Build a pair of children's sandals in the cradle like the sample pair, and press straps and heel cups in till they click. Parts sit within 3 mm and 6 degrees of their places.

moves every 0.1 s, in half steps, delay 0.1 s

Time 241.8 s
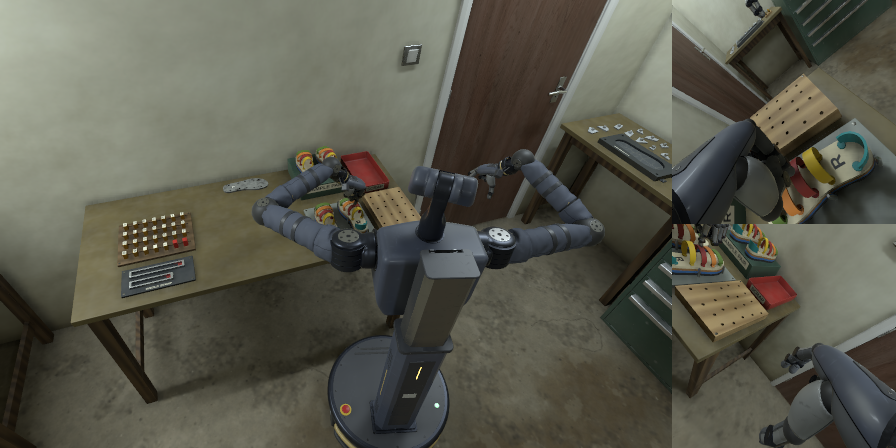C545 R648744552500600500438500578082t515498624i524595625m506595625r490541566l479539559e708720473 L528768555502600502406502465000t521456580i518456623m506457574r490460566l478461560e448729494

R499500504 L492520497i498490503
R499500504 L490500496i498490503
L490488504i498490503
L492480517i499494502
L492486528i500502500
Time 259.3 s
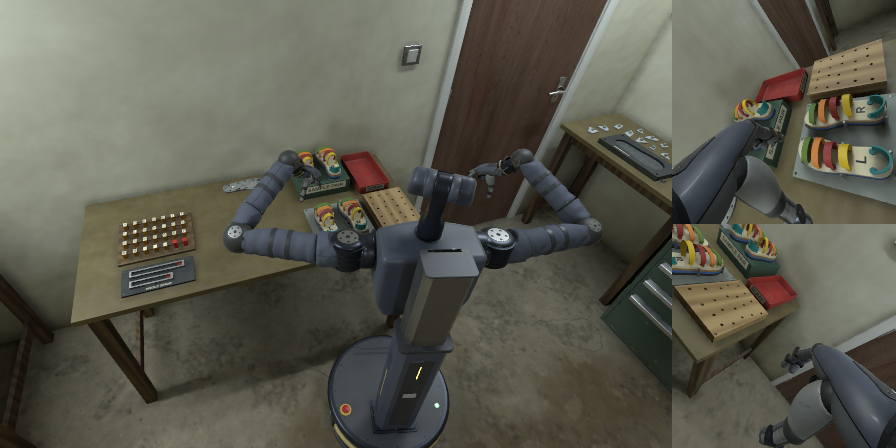C545 R648744552500600500438500578082t515498624i524595625m506595625r490541566l479539559e708721473 L483745541500600500448500415096t515512623i521398625m504394625r488393621l472396602e433721456

hold
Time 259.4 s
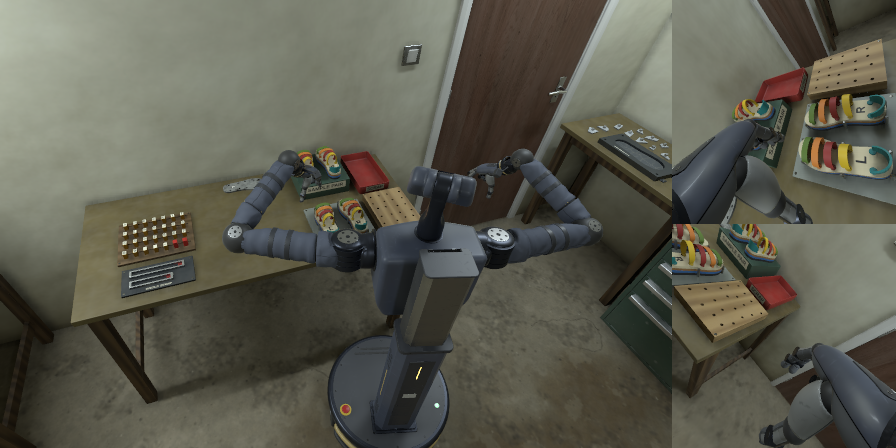C545 R648744552500600500438500578082t515498624i524595625m506595625r490541566l479539559e708721473 L483745541500600500448500415096t515512623i521398625m504394625r488393621l472396602e433721456

hold
hold
hold
hold
hold
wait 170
done
